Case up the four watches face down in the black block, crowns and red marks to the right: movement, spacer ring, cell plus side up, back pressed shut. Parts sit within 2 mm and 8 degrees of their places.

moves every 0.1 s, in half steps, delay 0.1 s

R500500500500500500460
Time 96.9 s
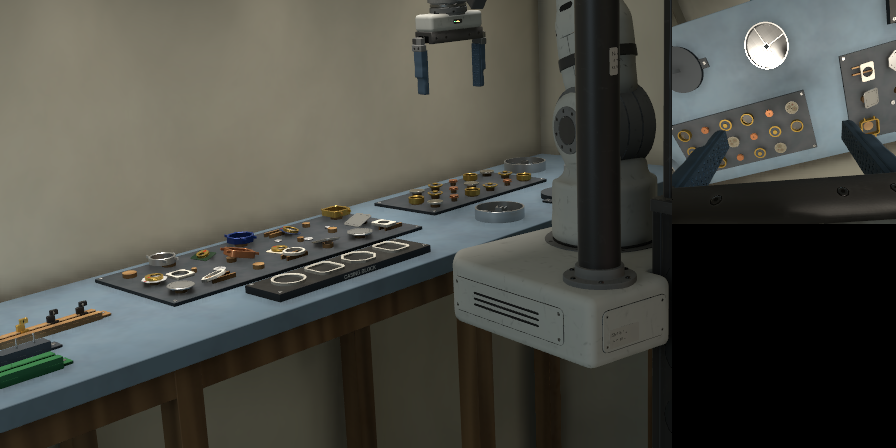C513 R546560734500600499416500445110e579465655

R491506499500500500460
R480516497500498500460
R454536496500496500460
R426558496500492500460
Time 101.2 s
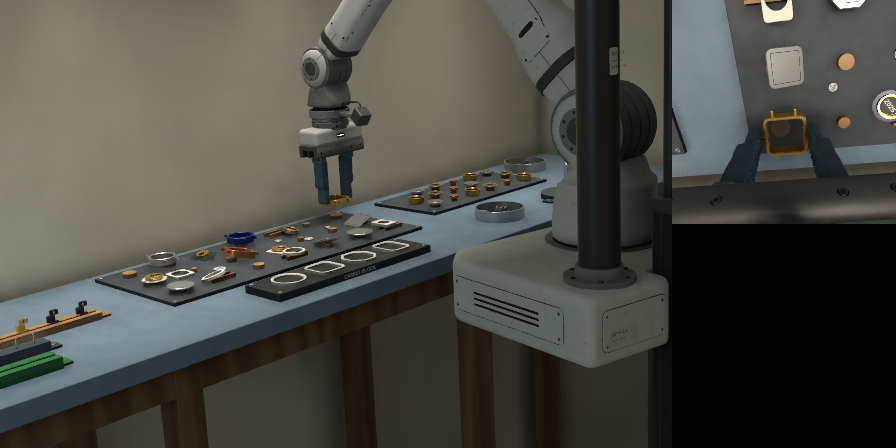C513 R493604727501600499427500431043e543484678

R493494368
R494498365
R495500367498500501500
R495500367
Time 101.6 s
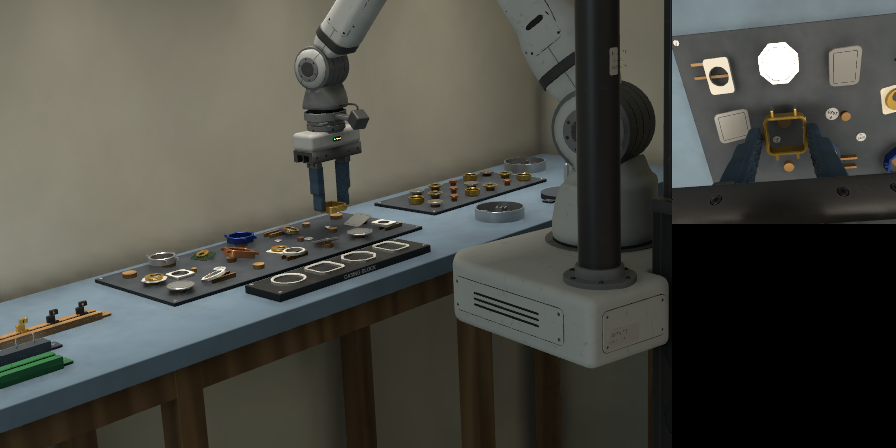C513 R492602702501600500427501431043e544477664

R494500365
R494500365
R494502365498500501500
R495506367
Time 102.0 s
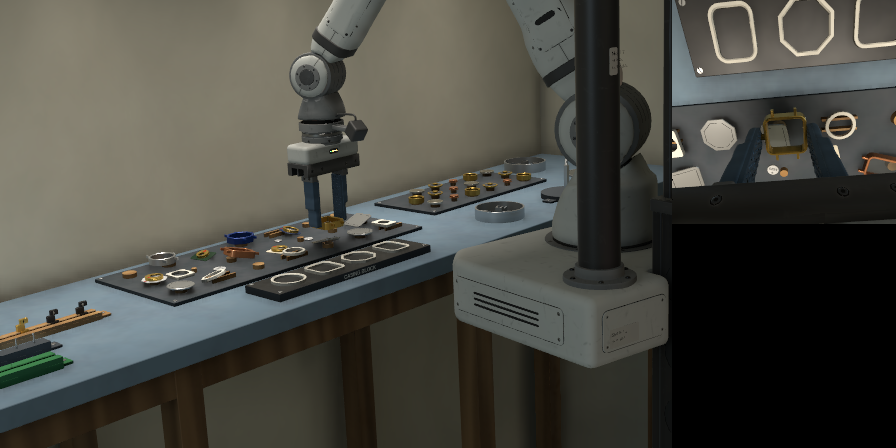C513 R490602675501600500427501431043e546473651

R495512378
R495518395
R495520425
R498518454
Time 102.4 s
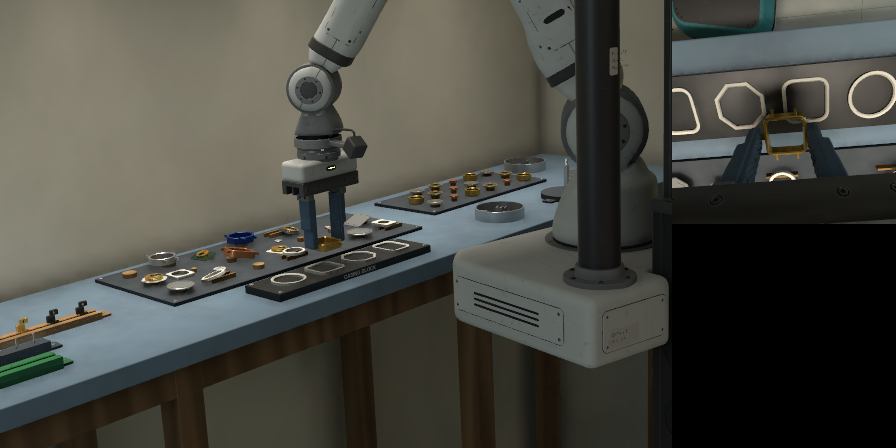C513 R489605651501600500427501431043e545472641

R499512479
R499506492
R499502498
hold
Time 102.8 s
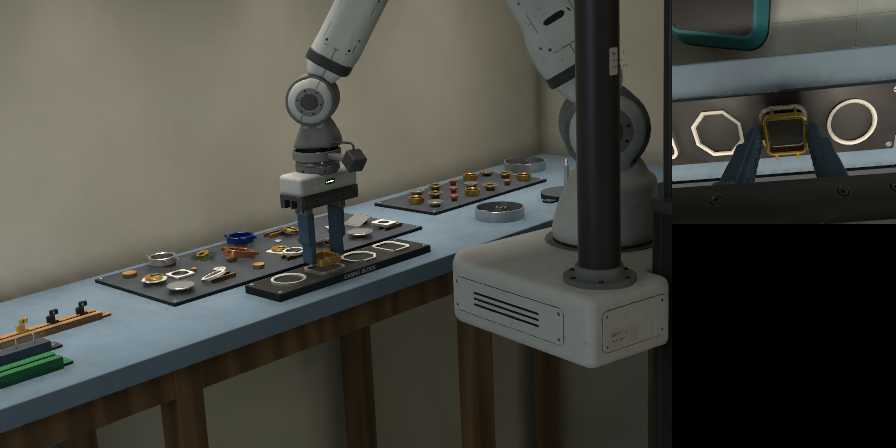C513 R489607644501600499427500431043e542473638

hold
R501506502
R501510502
R501512502
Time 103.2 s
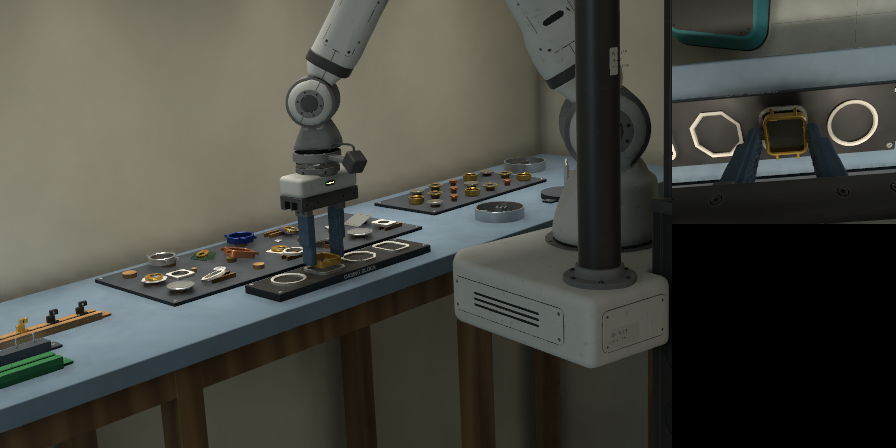C513 R489608645501600499427500431043e542473639

R500508500
R502506499
hold
hold
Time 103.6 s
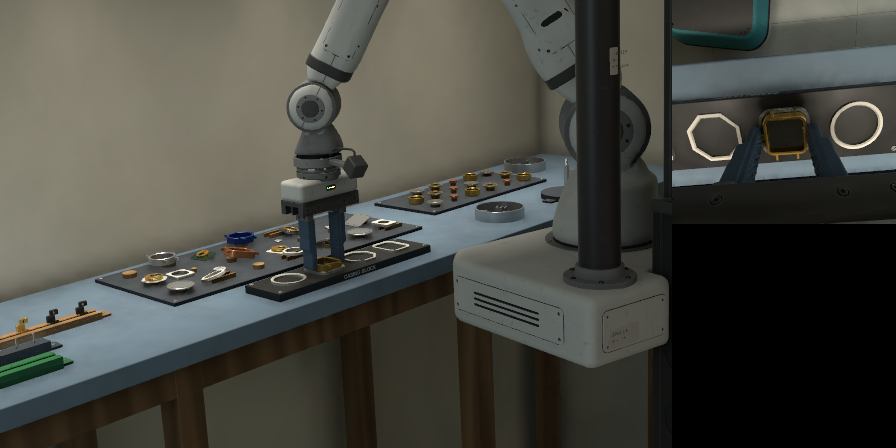C513 R489610645501600499427500431043e541474639

R500500500
R500500500
hold
R500500500500498500505
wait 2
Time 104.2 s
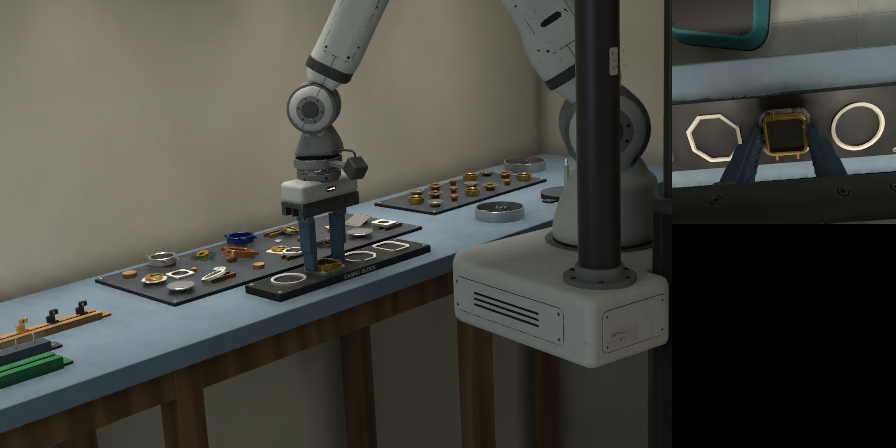C513 R489610645501600499428500431043e540474639

hold
R500496500
R500484500
R498470501
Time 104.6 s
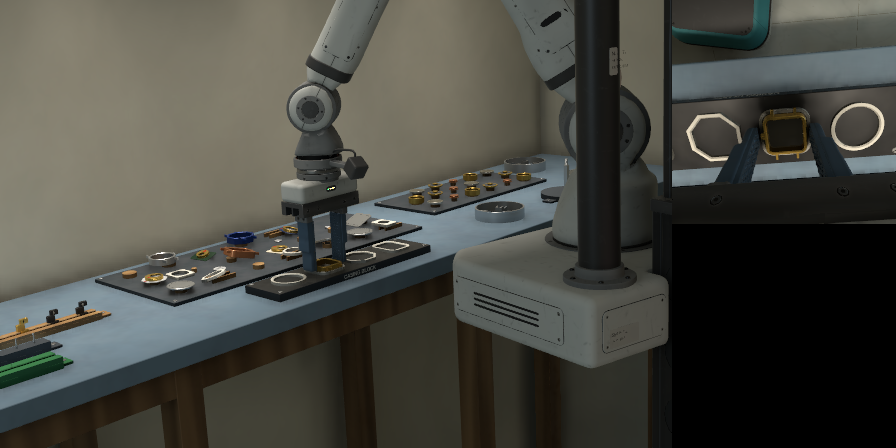C513 R489610645501600499428500431048e540474639

R485464506
R466468513500500500503
R431480526
R402488535
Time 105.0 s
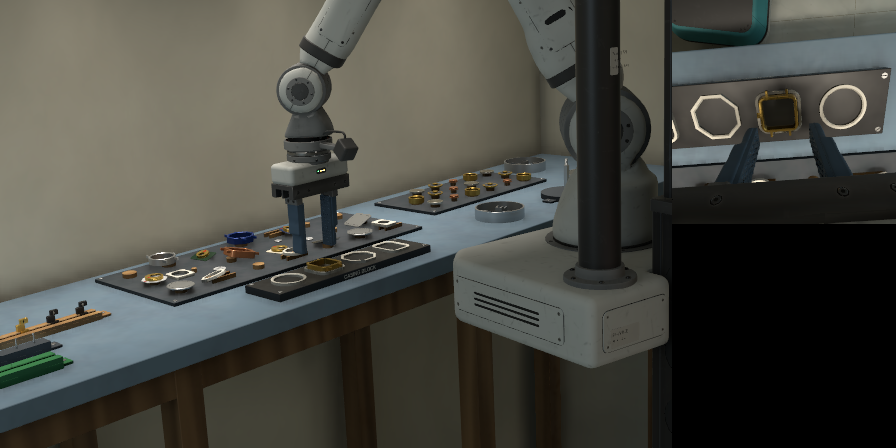C513 R485603646501600499428500431048e544472639

R385494541
R385498541
R385500541
R386500543
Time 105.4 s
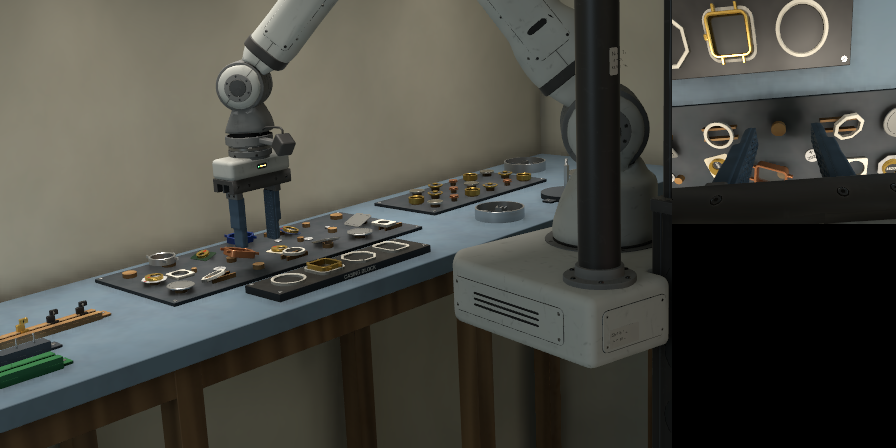C513 R462602655501600499428500431051e531480643

R386502543501502502500
R387504540
R396506537
R411510531
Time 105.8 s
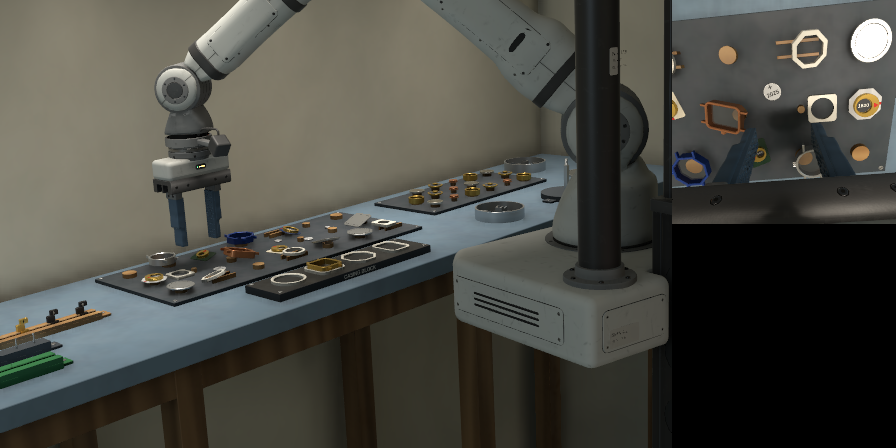C513 R436603664501600499427500431051e514496649

R438510523
R460510513
R481506505
R494504502
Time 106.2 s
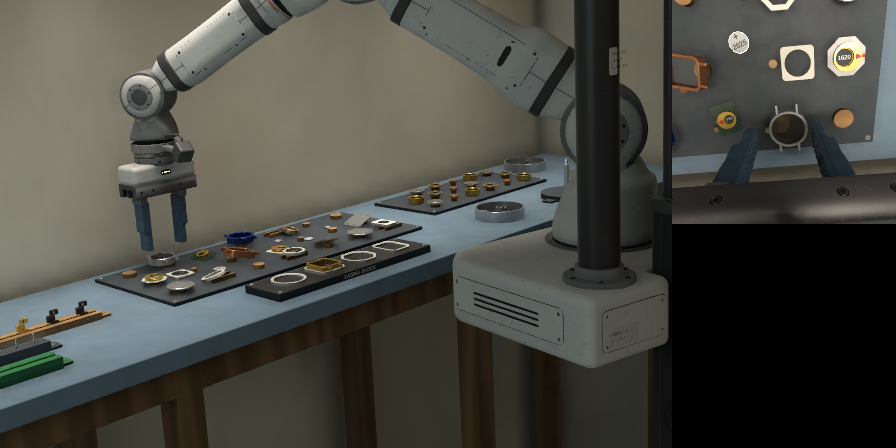C513 R427605668501600499427500431051e508504650

R500502500
hold
hold
R500508500
R500516500
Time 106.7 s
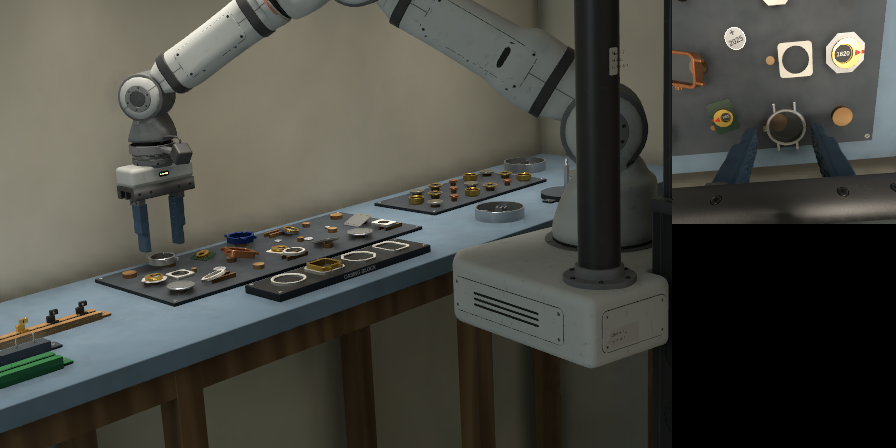C513 R426606668500600499427500431051e507505651

R500520500
R500516500
R500510500
R500508500
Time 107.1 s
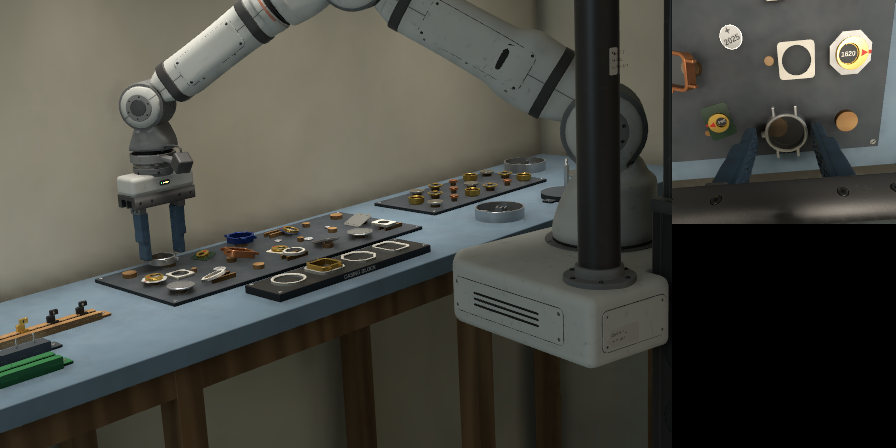C513 R426609668500600499427500431051e506506651

R500506500
hold
hold
R500500500500500500491
hold
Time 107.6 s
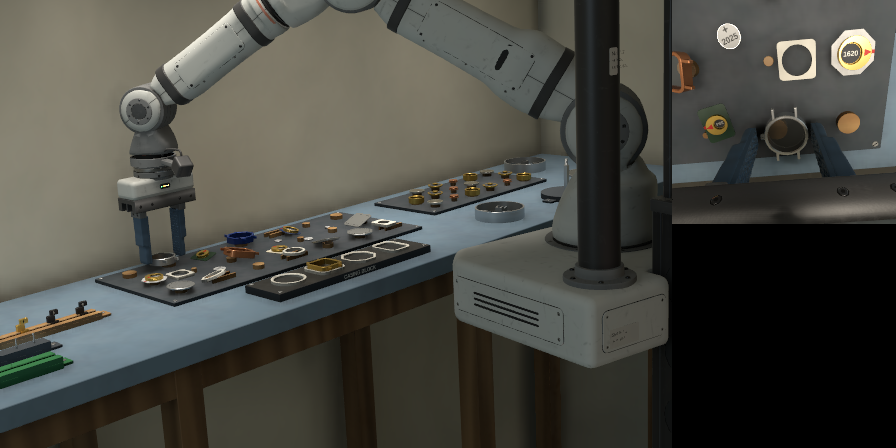C513 R426610668500600499427500431051e506507651

hold
hold
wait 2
R502484499
R504468499
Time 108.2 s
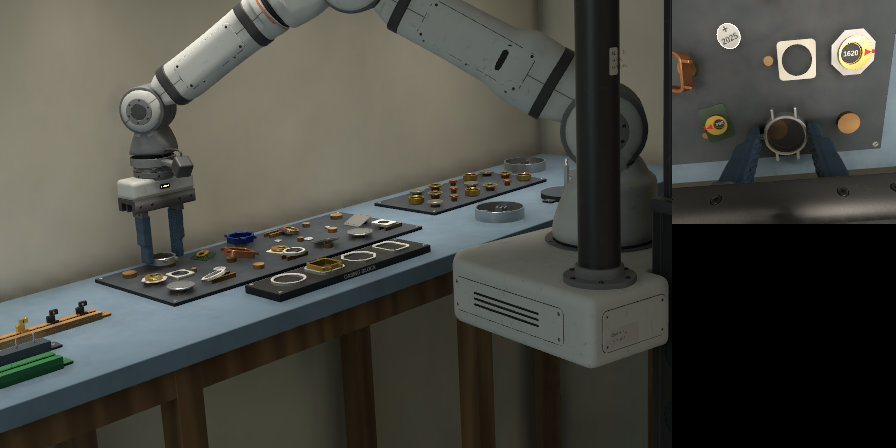C513 R426610668500600499427500431045e506507651

R514462491
R527466481
R554478461
R578486445
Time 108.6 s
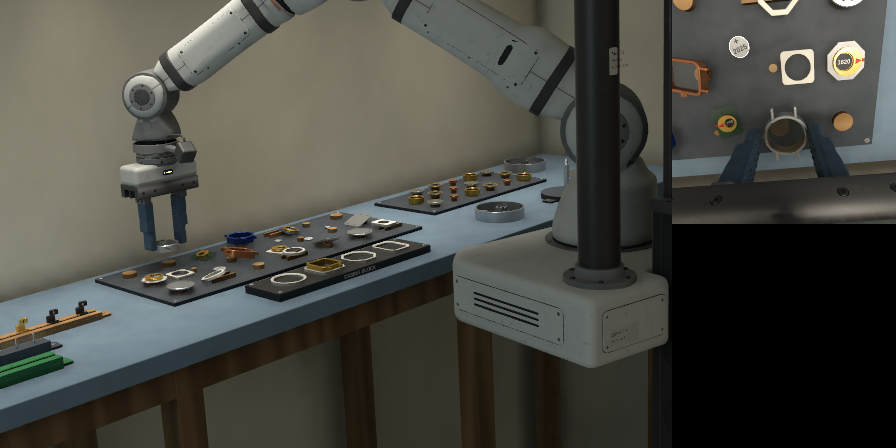C513 R429604666500600499427500431045e509502650

R592494438
R594496437
R594500437
R593500435
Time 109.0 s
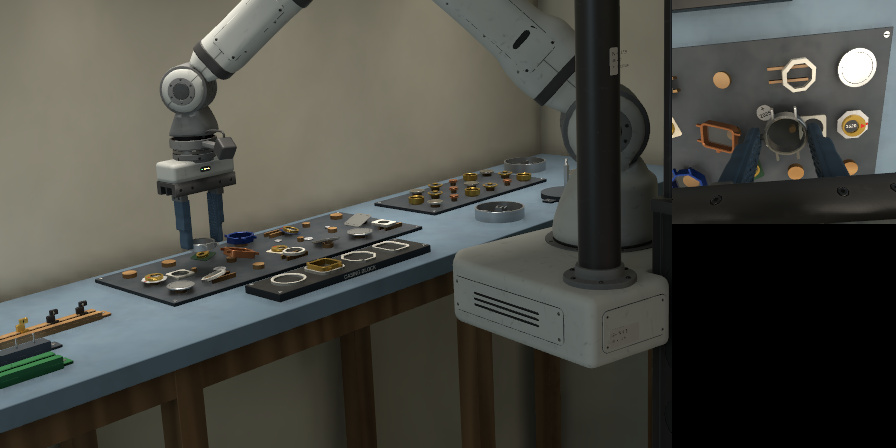C513 R446602654500600500427500431045e520488643

R593502435
R589506436499498498500
R583512443
R572516452
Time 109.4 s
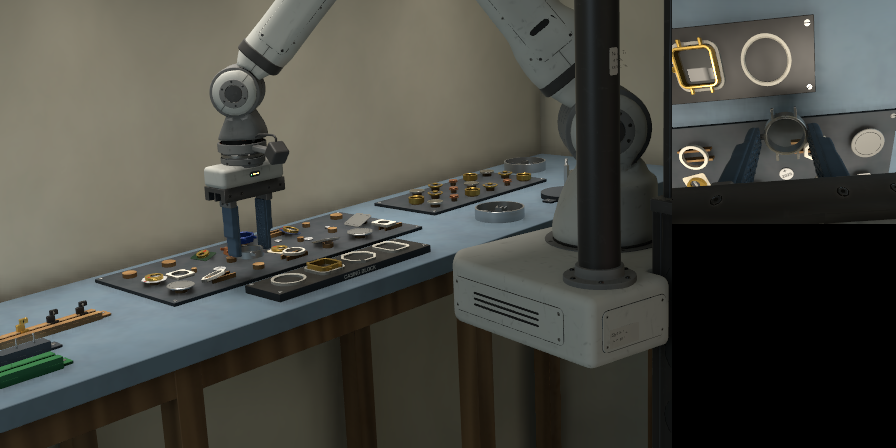C513 R465603641500600500428500431045e531479637

R550518464
R532518477
R514514491
R505508496
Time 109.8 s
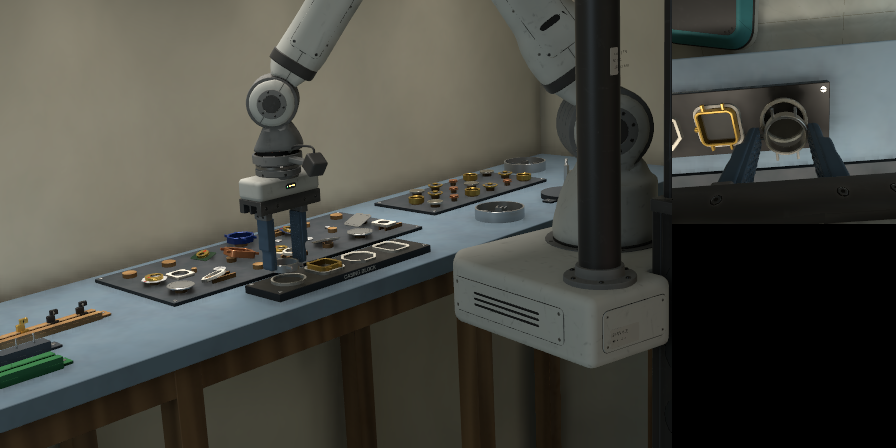C513 R476606633501600500428500431045e536476633

hold
R500500500
hold
hold
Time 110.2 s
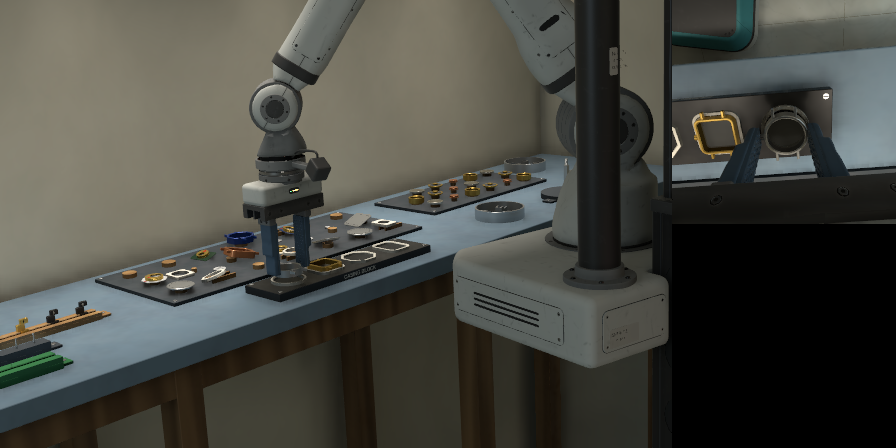C513 R477607633501600500428500431045e535477633

R500506500
R500510500
R499512503
R499508503
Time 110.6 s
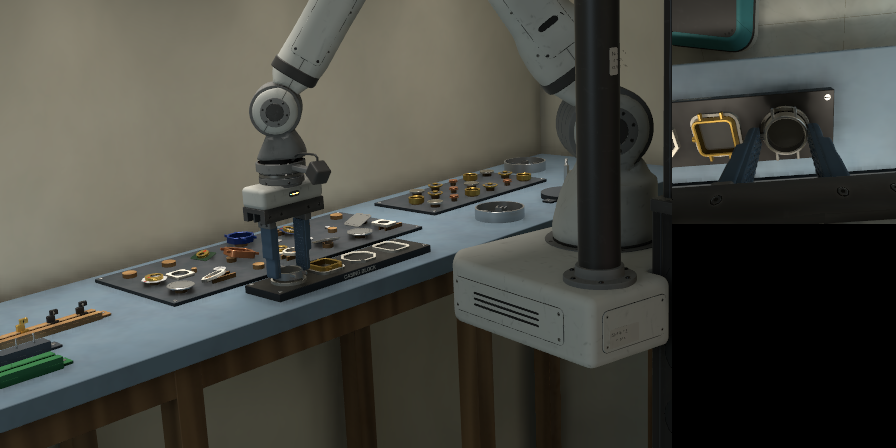C513 R477609633501600499428500431045e535477633

R500506500
hold
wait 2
R500500500500500500505
hold
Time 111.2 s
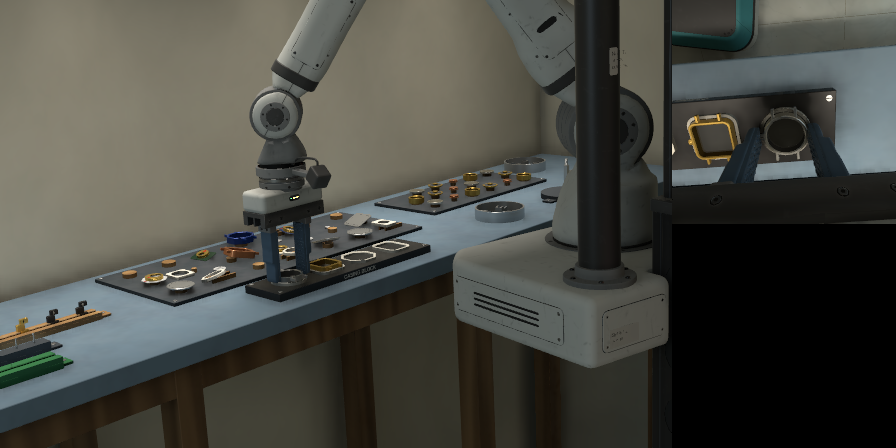C513 R477610633501600499428500431045e533478633

hold
hold
R500492500
R500478500
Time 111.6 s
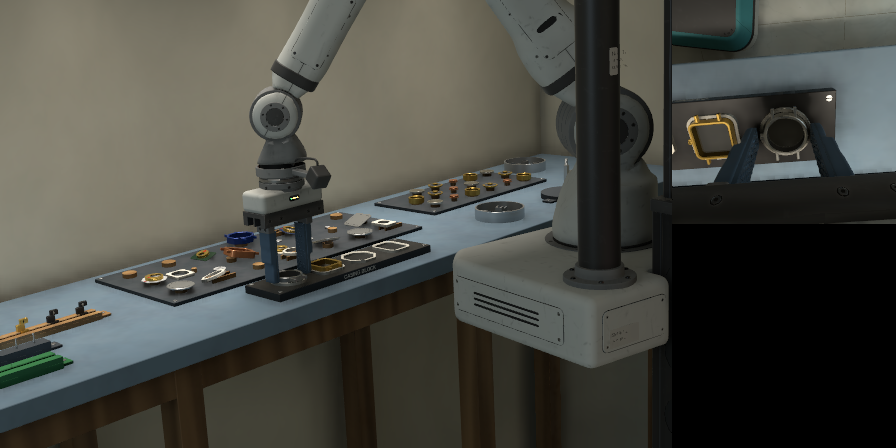C513 R476610633501600500428500431050e533478633

R497466508500494500500
R492466518499482503500
R481474541497460508493
R468484568496436512500
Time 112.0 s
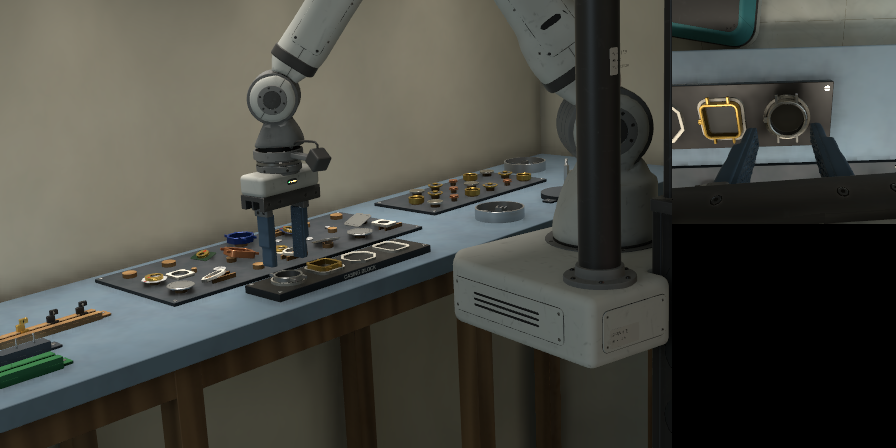C513 R475604635500600499434499425050e537476634

R458492586497418514500
R454498592498412518500
R455500592501412519500
R457502591503412520500
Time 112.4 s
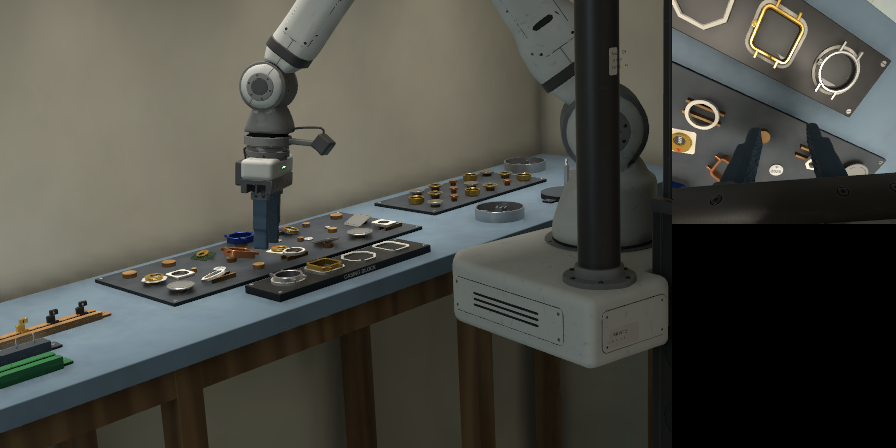C513 R467603652490599493485491401043e536477642

R457508585504416522500
R458516576505424519500
R466518558506440517500
R475518537504460511500
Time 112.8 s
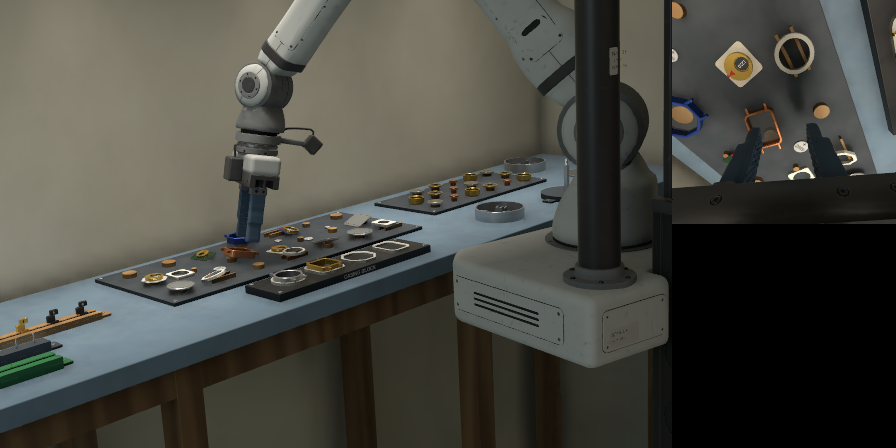C513 R458605669482598487541495409043e532481653

R486514518503478507500
R494508507
R500506500
hold
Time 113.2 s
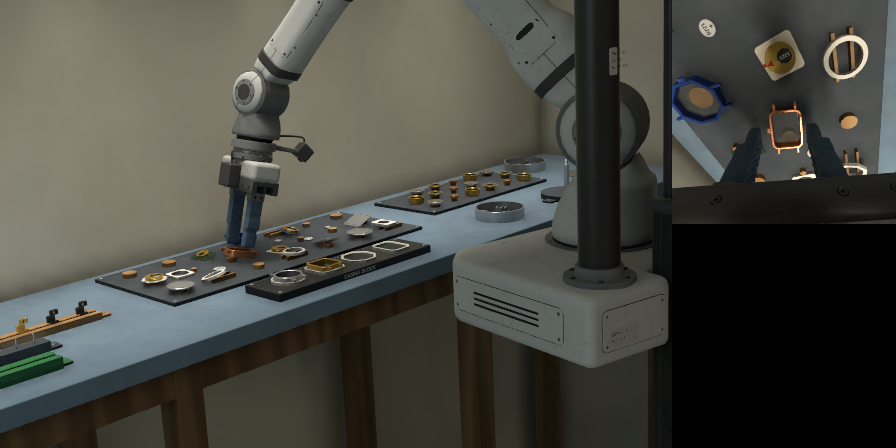C513 R456607673480597486553499415043e529484657

R500500500
hold
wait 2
R499506498
R497512497500498500500
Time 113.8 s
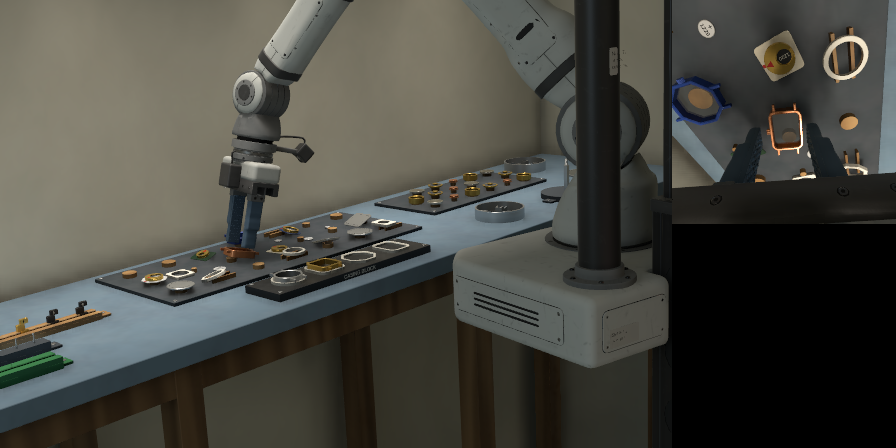C513 R456608673480597486553499415043e529484657

R497514497
R497510499
R499506498502500499500
hold
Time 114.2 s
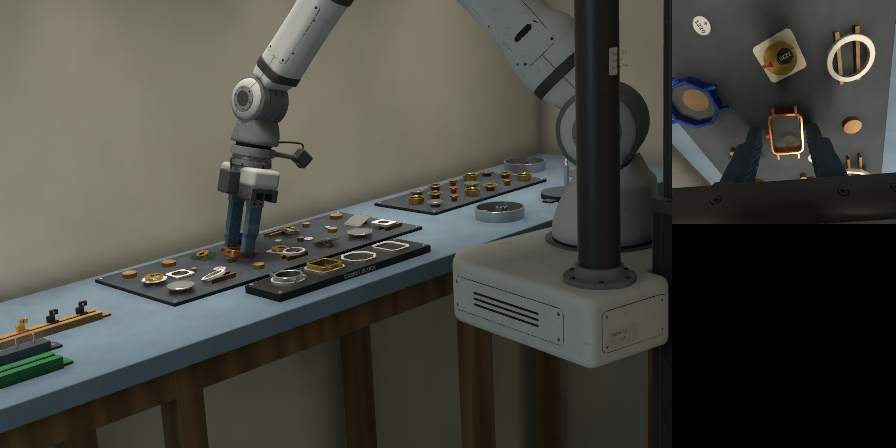C513 R455610672480597486554499416043e527486657

hold
hold
R500500500500500500491
hold
hold
